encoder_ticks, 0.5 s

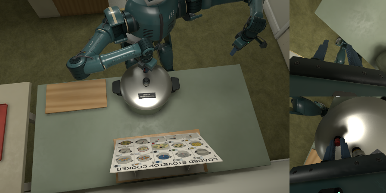R joints 110 45 -87 135 -68 92 -30, 282 -137 998, 0 -1 -100, 86 51 -1, 15. L joints 112 78 -92 116 -77 106 -124, 361 360 1020, 0 0 -100, 28 -96 0, 50. Torso joints 335. Base. Camera 746 -326 1962, -31 13 -94, 36 93 1
3300,2563,1054,3590,1274,3097,1706,15,3324,2935,1006,3365,1176,3255,634,50,335,0,0,2048

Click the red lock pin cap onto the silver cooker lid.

3301,2565,1032,3596,1260,3080,1704,7,3325,2934,1007,3364,1177,3256,634,50,334,0,0,2048
